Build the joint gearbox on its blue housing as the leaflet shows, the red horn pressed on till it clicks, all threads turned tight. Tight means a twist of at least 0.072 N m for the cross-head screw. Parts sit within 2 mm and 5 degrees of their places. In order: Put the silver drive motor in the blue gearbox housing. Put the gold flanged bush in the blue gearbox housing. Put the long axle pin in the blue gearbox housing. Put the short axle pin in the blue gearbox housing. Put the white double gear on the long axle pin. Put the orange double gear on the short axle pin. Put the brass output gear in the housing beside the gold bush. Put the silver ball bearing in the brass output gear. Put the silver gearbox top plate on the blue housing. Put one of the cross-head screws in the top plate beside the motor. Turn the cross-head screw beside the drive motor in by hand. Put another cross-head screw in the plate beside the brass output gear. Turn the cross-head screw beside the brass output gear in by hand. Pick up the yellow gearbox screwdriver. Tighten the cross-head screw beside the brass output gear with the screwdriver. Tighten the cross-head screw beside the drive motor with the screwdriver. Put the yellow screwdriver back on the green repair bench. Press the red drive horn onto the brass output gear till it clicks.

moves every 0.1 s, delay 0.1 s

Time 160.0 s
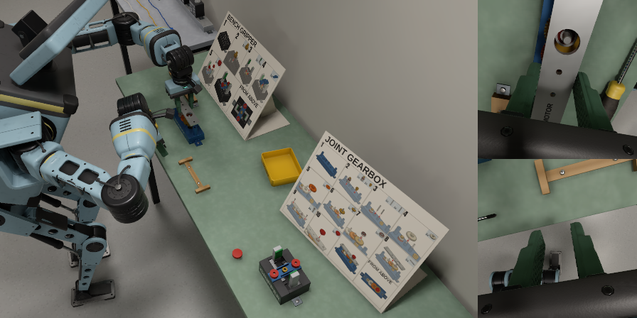C547 R434771506527596513545500411028e426727422 L446776560499600501411499454035e395728616

L500505500
L500503500
L500504500
hold
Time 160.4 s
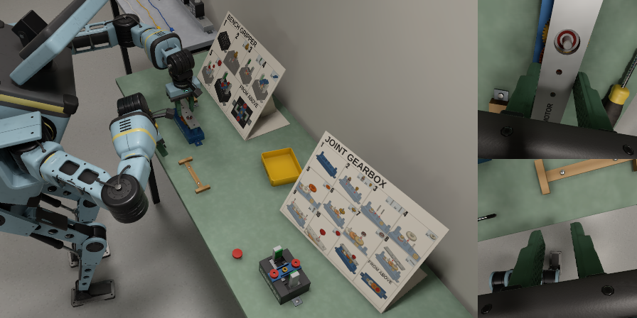C547 R434771506527596513545500411028e426727422 L447779560499600501411499454035e395730616

hold
hold
L500501500
L500503500
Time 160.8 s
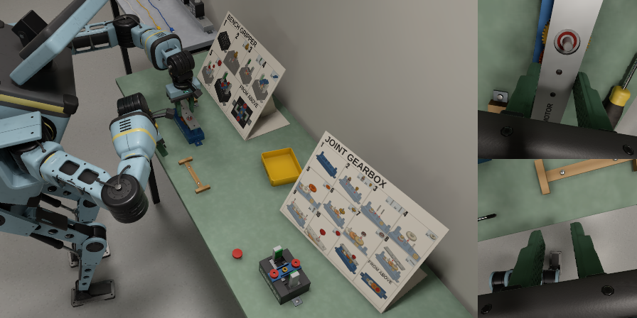C547 R434771506527596513545500411028e426727422 L447780560499600501411499454035e395730616

L500503500
hold
hold
L500501500500500500510
L500500500500500500508
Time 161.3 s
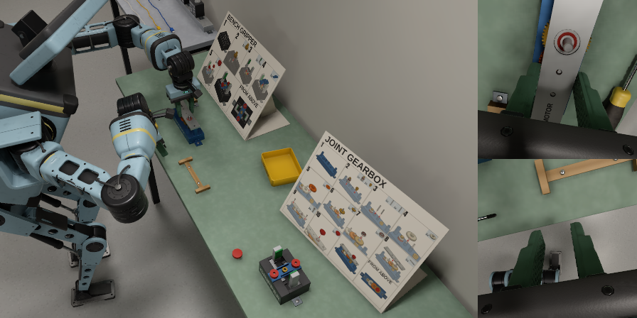C547 R434771506527596513545500411028e426727422 L447780560499600501411499454035e395730616

hold
hold
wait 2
L500488504500494500500
L500477509500485500481
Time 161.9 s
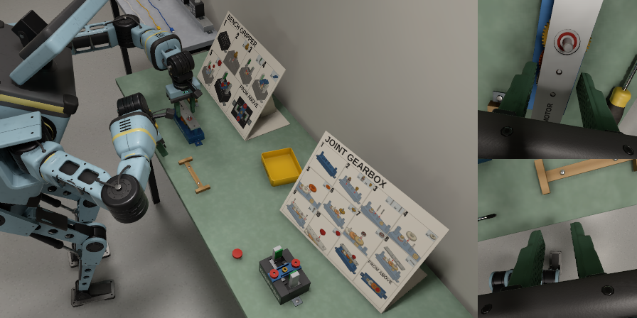C547 R434771506527596513545500411028e426727422 L447780560499600501411499454043e395730616

L500480516500473500500e496486510
L500491522500462500500
L500498526500457500500
L501500526501457500500
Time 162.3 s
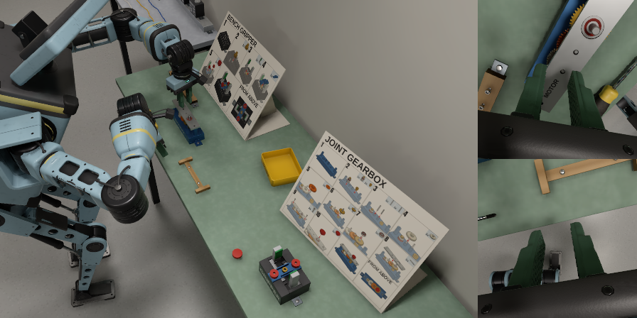C547 R434771505526596513545500411028e426727422 L447773566499600500434499425024e393726620

L500502526501457500500
L500502526501456499500
L500502526500456499500
L501502526500456500500
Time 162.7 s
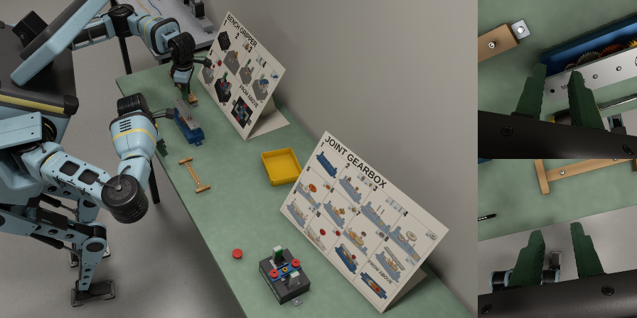C547 R434771506527596513545500411028e426727422 L447773578499600500493500400024e389726627

L501502525500456500500
L500502525500457500500
L500502526501457500500
L500504525501457500500e491499512
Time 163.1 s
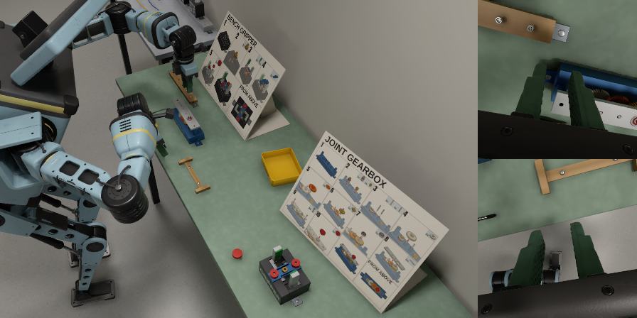C547 R434771506526596513545500411028e426727422 L447774589500600500555500417024e385727634

L500509522500462499500e491500512
L500513518500471499500
L500509510500484500500
L500504503
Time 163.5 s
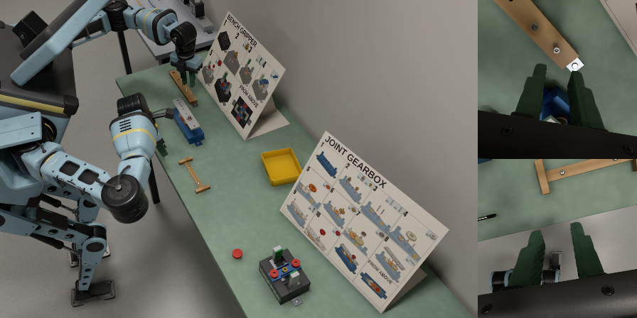C547 R434771506527595513545500411028e426727422 L447778598500600500591499458024e381728639

L500500499500499500500
L500500499
L500500500
L500502500
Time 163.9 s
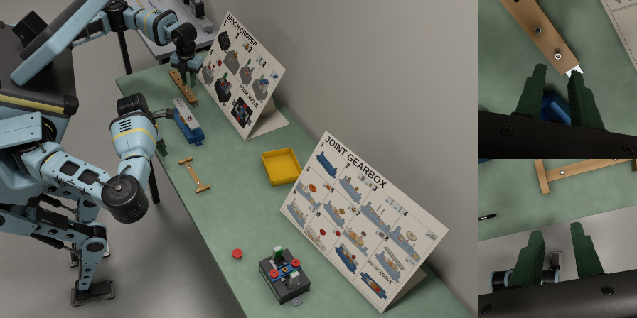C547 R434771506527596513545500411028e426727422 L447779599500600500593500463024e381728639

L500511501
L501519501
L501522501
L500520501
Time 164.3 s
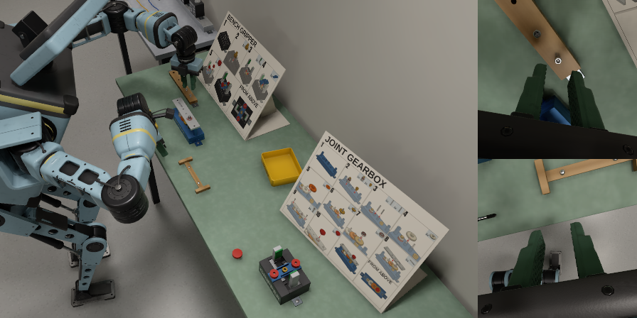C547 R434771506527596513545500411028e426727422 L447783599500600500593500463024e381730639

L500517500
L500514500
L500509500
hold
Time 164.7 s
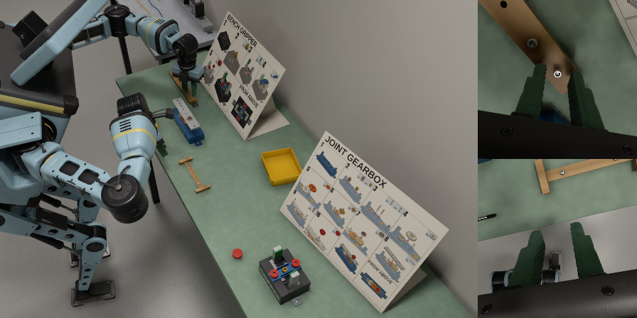C547 R434771506527596513545500411028e426727422 L447790599500600500593500463024e381734639

hold
L500499500500500500476
hold
hold
